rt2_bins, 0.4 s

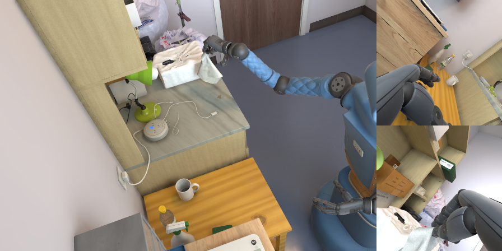R 571 -757 996, 33 -62 -71, 34 -63 70, 0, tips 16 41 124, 24 52 125, 6 52 125, -13 48 121. L 355 20 705, 32 -94 -13, -94 -33 12, 96, tips 17 13 122, 29 -106 124, 6 -107 125, -18 -107 121. Camera 857 520 1914, -5 -67 -74, -94 28 -19

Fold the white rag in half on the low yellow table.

0 126 140 111 131 130 126 255 128 128 128 128 128 128 128 128 128 128 128 128 128 128 128 128 128 128 0 128 128 128 128 128 128 128 128 128 128 128 128
